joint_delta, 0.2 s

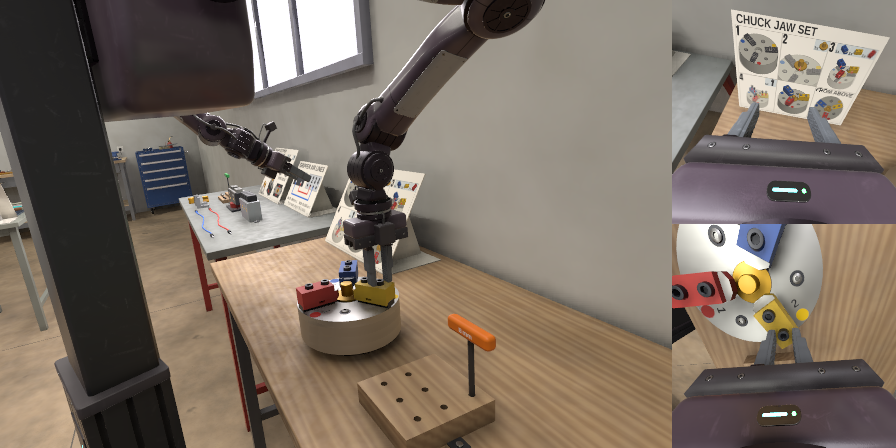R joints 76 28 -122 105 -55 -21 -89, 341 -109 921, 0 0 -100, 95 -31 0, 22. L joints 87 82 -132 106 11 -14 -95, 540 374 1060, 81 -15 -57, -18 -98 0, 70. Torso joints 935. Base. Camera -198 -628 1232, 63 73 -26, 74 -67 -10

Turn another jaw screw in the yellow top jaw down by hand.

R537477452505532521254486 B500500500
